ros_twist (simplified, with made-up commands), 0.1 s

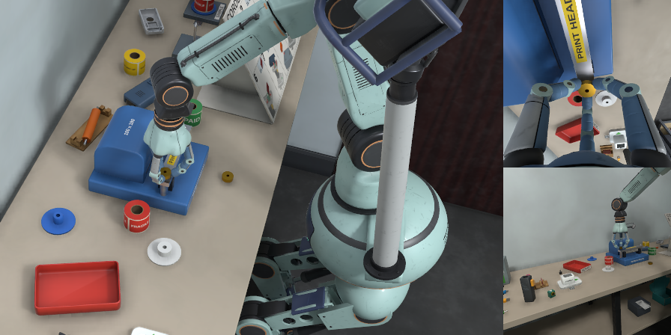R 377 151 111, 0 0 -100, -72 70 0, 21, tips 0 -19 146, 16 9 146, -16 9 145. Camera 182 1252 1354, 1 -68 -73, -98 -16 13

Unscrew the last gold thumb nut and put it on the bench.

twist: {linear: {x: 0.000, y: 0.000, z: 0.000}, angular: {x: 0.01, y: -0.04, z: 2.26}}
gripper: {position: 0.006}
thumb: {thumb_x: 0.000, thumb_y: 0.000, thumb_z: 0.000}
index: {index_x: 0.000, index_y: 0.000, index_z: 0.000}
middle: {middle_x: 0.000, middle_y: 0.000, middle_z: 0.000}
